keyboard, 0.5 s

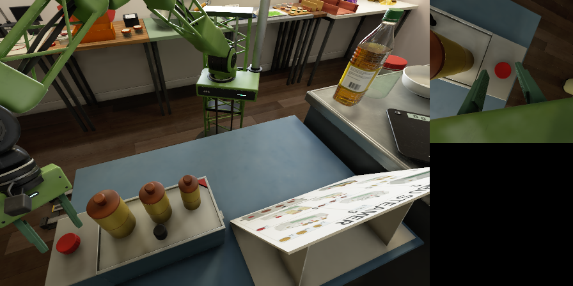R -317 421 141, 21 91 -37, -57 -19 -80, 53. Base. Camera 1508, -1 72 69, 100 1 0

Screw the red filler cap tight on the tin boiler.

> r4 i2 q19 j6
